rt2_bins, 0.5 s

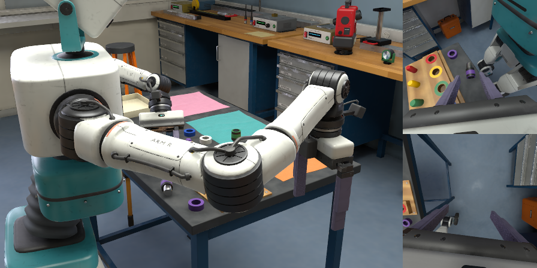R 485 -355 115, 0 0 -100, 0 -100 0, 128. L 291 102 27, -13 -63 -77, -98 21 0, 59. Base. Camera -26 -1048 628, 32 86 -39, 93 -35 -2

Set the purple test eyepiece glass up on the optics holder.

0 128 128 128 128 128 128 0 127 122 121 128 128 128 138 128 128 128
